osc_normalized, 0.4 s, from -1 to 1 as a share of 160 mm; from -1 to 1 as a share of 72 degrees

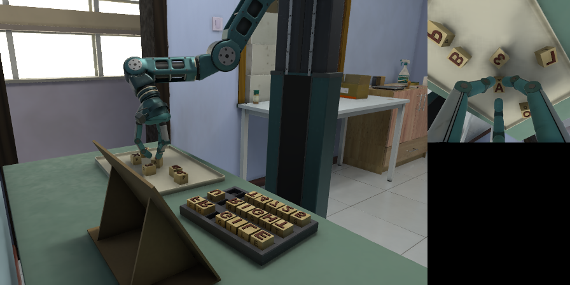R 446 -150 53, 0 0 -100, 7 -100 0, 33, tips 0 -16 153, 14 8 152, -37 21 152. Base. Camera 960 600 332, -69 -68 -27, -70 71 1

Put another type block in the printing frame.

[-0.002, -0.012, -0.002, 0.002, 0.000, 0.004, 0.55, 0.000, 0.000, 0.000, 0.000, 0.000, 0.000, 0.000, 0.000, 0.000, 0.000, 0.000, 0.000]
